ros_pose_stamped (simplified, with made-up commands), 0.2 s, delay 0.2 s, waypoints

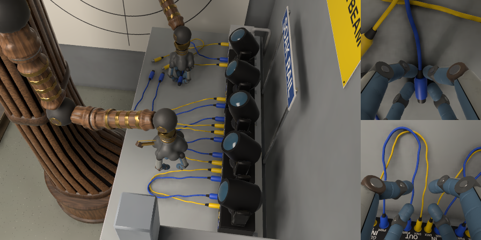R 545 -306 159, 8 1 -100, 57 82 6, 43, tips 0 -31 179, 32 0 179, 1 31 179, -31 0 179. L 515 259 19, 0 0 -100, 79 61 0, 26, tips 0 18 179, 21 0 179, 1 -27 179, -29 1 179. Base. Camera 632 -955 1391, -5 57 -82, 99 12 2
right_pose: {position: {x: 0.5445, y: -0.3059, z: 0.1592}, orientation: {x: 0.301, y: 0.953, z: 0.019, w: 0.038}}
right_gripper: {position: 0.0426}
right_thumb: {thumb_x: 0.0000, thumb_y: -0.0314, thumb_z: 0.1788}
right_index: {index_x: 0.0317, index_y: -0.0004, index_z: 0.1787}
right_middle: {middle_x: 0.0006, middle_y: 0.0308, middle_z: 0.1788}
right_ring: {ring_x: -0.0311, ring_y: -0.0003, ring_z: 0.1790}
left_pose: {position: {x: 0.5154, y: 0.2592, z: 0.0193}, orientation: {x: 0.441, y: 0.898, z: -0.001, w: 0.001}}
left_gripper: {position: 0.0261}
left_thumb: {thumb_x: 0.0000, thumb_y: 0.0183, thumb_z: 0.1792}
left_index: {index_x: 0.0210, index_y: -0.0004, index_z: 0.1788}
left_middle: {middle_x: 0.0007, middle_y: -0.0274, middle_z: 0.1794}
left_ring: {ring_x: -0.0292, ring_y: 0.0006, ring_z: 0.1790}
base: {forward: 0.0000, left: 0.0000, turn_left: 0.000}

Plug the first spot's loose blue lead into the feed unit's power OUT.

right_pose: {position: {x: 0.5445, y: -0.3058, z: 0.1592}, orientation: {x: 0.301, y: 0.953, z: 0.020, w: 0.038}}
right_gripper: {position: 0.0421}
right_thumb: {thumb_x: 0.0000, thumb_y: -0.0309, thumb_z: 0.1781}
right_index: {index_x: 0.0316, index_y: 0.0003, index_z: 0.1783}
right_middle: {middle_x: 0.0005, middle_y: 0.0312, middle_z: 0.1789}
right_ring: {ring_x: -0.0309, ring_y: -0.0001, ring_z: 0.1789}
left_pose: {position: {x: 0.5153, y: 0.2594, z: 0.0194}, orientation: {x: 0.441, y: 0.898, z: -0.003, w: 0.002}}
left_gripper: {position: 0.0142}
left_thumb: {thumb_x: 0.0000, thumb_y: 0.0112, thumb_z: 0.1759}
left_index: {index_x: 0.0129, index_y: 0.0003, index_z: 0.1749}
left_middle: {middle_x: -0.0003, middle_y: -0.0181, middle_z: 0.1750}
left_ring: {ring_x: -0.0208, ring_y: 0.0004, ring_z: 0.1756}
base: {forward: 0.0001, left: 0.0000, turn_left: 0.000}
